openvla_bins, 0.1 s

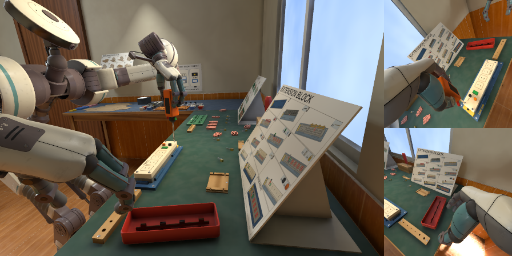R -158 105 301, 5 75 66, 100 -6 0, 80, tips 21 8 153, 30 108 155, 6 108 155. L -85 -103 786, 5 95 31, -74 -17 66, 36, tips 23 -29 153, 31 -85 154, 6 -85 154. Base. Camera 329, -6 -96 -28

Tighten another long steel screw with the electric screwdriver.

128 128 128 128 128 128 171 128 128 128 128 128 128 128 128 128 128 129 128 128 128 128 44 128 128 128 128 128 128 128 128 128 128 128 128
